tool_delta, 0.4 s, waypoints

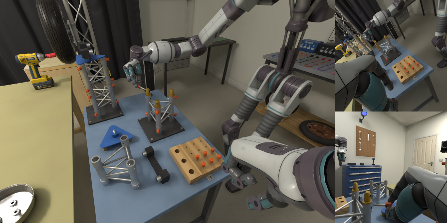R -166 380 757, 30 71 -64, -46 -47 -75, 0, tips 21 44 153, 24 73 155, 9 56 78. L 151 307 153, 0 100 0, 36 0 -93, 11, tips 21 -36 153, 23 -81 155, 8 -54 92. Base. Camera 1283, 0 60 80, 100 1 0

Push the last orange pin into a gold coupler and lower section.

R478500534492516504500t501509497i502489497m500500500 L500501500500500500499t500500500i500500500m500500500 B500500500
